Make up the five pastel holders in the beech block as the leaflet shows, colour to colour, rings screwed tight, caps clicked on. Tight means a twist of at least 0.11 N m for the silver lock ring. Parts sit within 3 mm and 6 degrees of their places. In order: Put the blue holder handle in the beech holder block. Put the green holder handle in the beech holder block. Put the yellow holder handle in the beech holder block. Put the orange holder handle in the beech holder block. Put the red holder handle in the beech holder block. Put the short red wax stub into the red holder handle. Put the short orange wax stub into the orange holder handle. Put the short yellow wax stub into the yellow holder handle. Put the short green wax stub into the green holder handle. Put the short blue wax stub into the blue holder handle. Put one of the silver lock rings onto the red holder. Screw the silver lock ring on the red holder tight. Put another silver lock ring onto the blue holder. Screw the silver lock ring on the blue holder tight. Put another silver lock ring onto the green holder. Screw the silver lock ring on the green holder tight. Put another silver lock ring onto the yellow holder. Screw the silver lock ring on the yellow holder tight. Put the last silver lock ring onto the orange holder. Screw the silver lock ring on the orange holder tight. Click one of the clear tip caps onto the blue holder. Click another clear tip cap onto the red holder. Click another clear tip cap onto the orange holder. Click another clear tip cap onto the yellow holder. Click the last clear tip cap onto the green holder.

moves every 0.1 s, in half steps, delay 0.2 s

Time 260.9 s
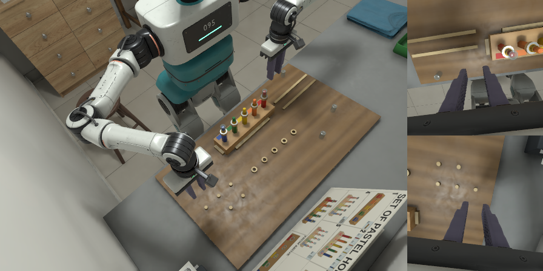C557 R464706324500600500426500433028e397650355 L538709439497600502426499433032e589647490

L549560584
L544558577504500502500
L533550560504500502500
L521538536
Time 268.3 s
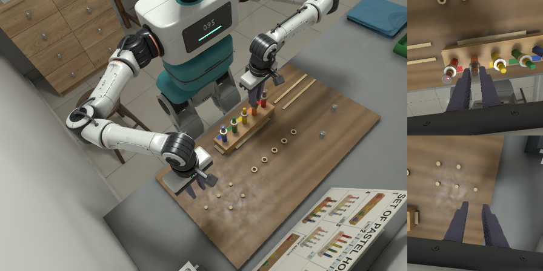C557 R464706325500600500426500433028e397650355 L516712411493599507425500434018e575647458

hold
hold
hold
L500500500
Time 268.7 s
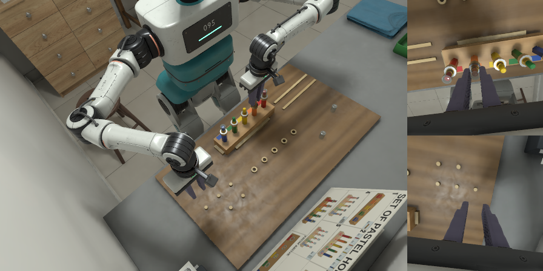C557 R464706324500600500425500433028e397650355 L516712411493599508425500434022e575647458

L500494500
L502476500
L506458500
L526448502
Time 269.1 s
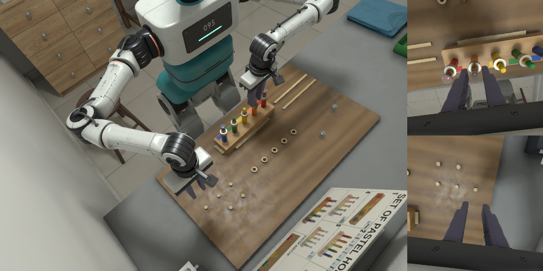C557 R464706324500600500426500433028e397650355 L516711411493599508425500434028e575647458

L554454504500500498504
L589484505498500498500e530490550
L611516505498500498500
L621536506496500496500
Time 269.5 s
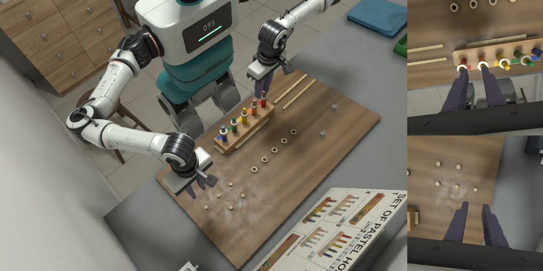C557 R464706324500600500426500433028e397650355 L524701411494600507425500434028e577643461

L621546506
L621548506498500496500
L621548506496500494500
L621550506
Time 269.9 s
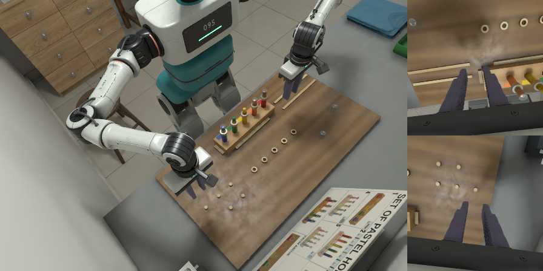C557 R464706324500600500426500433028e397650355 L550709412495600505425499434032e585647476

L619550507498500494500e511518539
L615550507496500494500e509516533
L609548505e506518524
L585544505498498496500e503516512
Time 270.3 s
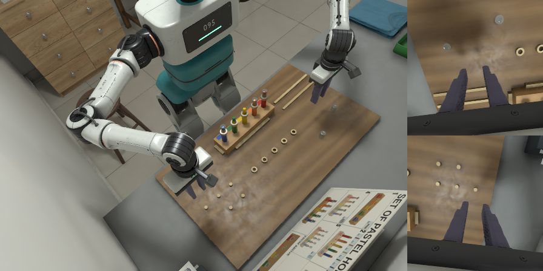C557 R464706324500600500426500433028e397650355 L580722414498600502425500434032e589654488

L556536502
L528524500
L512514499498500498500
L504508500
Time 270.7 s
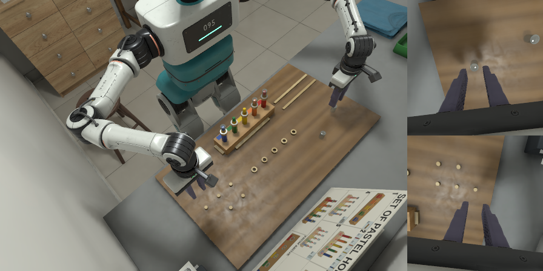C557 R464706324500600500425500433028e397650355 L593730415499600501426500433032e589657489

hold
hold
hold
L496518498
L494536496
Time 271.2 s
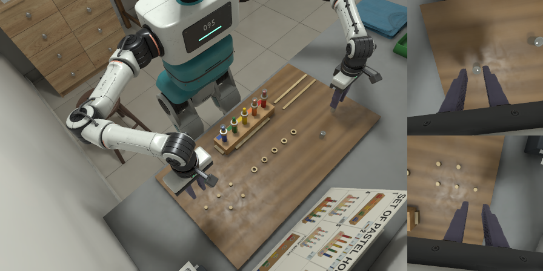C557 R464706324500600500426500433028e397650355 L594731415500600500426500433032e590658490

L496538498
L498526500500500500478
L498512500
L500504498
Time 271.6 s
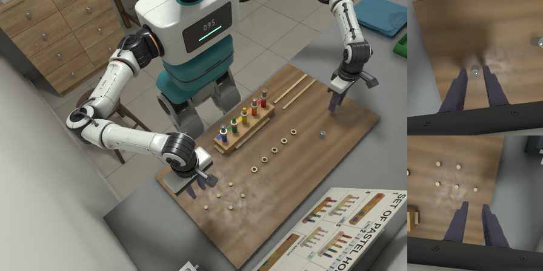C557 R464706324500600500426500433028e397650355 L593737414500600500426500433032e589661489

hold
hold
hold
hold
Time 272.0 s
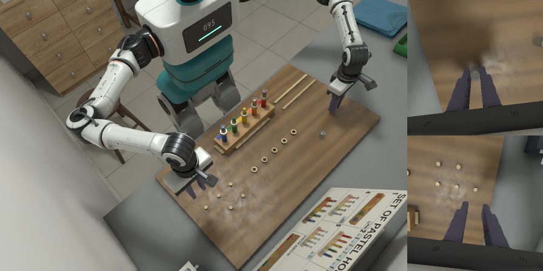C557 R464706324500600500426500433028e397650355 L593738414500600500426500433018e589661489

hold
L488482499
L472462496
L439448491
L407444485e498472480
L386444483e494472470
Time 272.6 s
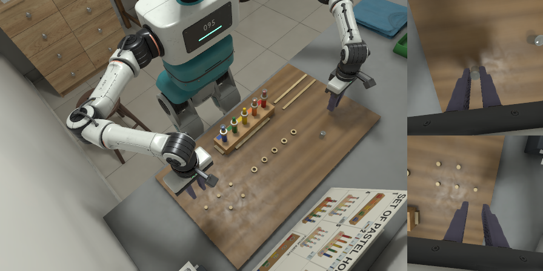C557 R464706324500600500426500433028e397650355 L589733414500600500426500433018e589659488

L380446483e489474459
Re500496500 L380448481e484476449
L380448481e479472443
L378448482
